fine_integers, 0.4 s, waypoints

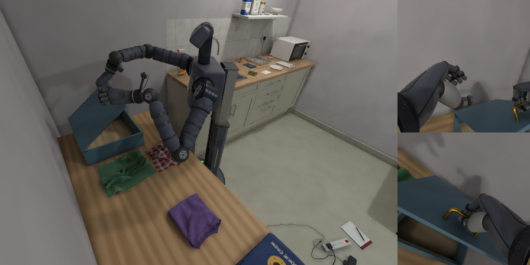R 617 9 1122, -6 -3 -100, 87 48 -7, 0, tips 14 49 122, 22 51 125, 3 46 123, -13 46 121, -27 57 109. L 552 221 1223, 63 -55 -54, -77 -43 -47, 42, tips 15 -18 124, 21 -75 125, 4 -75 125, -12 -76 122, -28 -78 109. Base. Camera 291 1092 1690, -18 -76 -62, -98 16 9
61709,886,112194,-15714,-26706,876,0,1367,4866,12190,2158,5138,12516,282,4593,12260,-1251,4633,12127,-2730,5695,10930,55220,22142,122258,21518,-16504,14718,4169,1517,-1840,12400,2130,-7528,12510,400,-7489,12518,-1226,-7588,12182,-2763,-7809,10890,0,0,0

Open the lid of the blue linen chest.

64457,2389,115589,-15800,-26696,1000,0,2262,8259,9992,1858,2437,11015,446,3966,11878,-1186,4513,12095,-2522,5141,10780,55039,22112,122335,21508,-16518,14741,4175,1528,-1811,12404,2127,-7532,12508,403,-7496,12516,-1228,-7573,12179,-2757,-7795,10890,-3,0,0
